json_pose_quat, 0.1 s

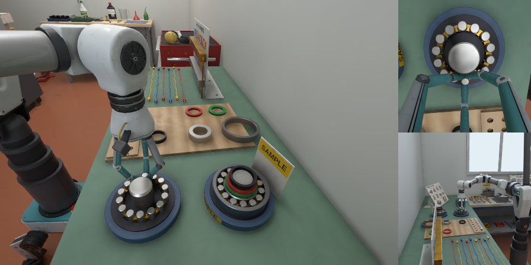R 547 -275 902, 0 0 -100, -89 46 0, 10, tips 0 -6 199, 6 4 200, -18 11 201. Base. Camera 657 -576 1270, 5 80 -60, 100 -4 3
{"arm": {"position": [0.547, -0.275, 0.902], "rotation": [0.001, 0.518, -0.855, 0.000], "gripper": 0.010, "thumb": [0.000, -0.006, 0.199], "index": [0.006, 0.004, 0.200], "middle": [-0.018, 0.011, 0.201]}, "base": [0.000, 0.000, 0.000]}

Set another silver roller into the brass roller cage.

{"arm": {"position": [0.547, -0.275, 0.900], "rotation": [0.000, 0.518, -0.855, 0.001], "gripper": 0.000, "thumb": [0.000, -0.005, 0.199], "index": [0.002, 0.003, 0.199], "middle": [-0.013, 0.008, 0.199]}}
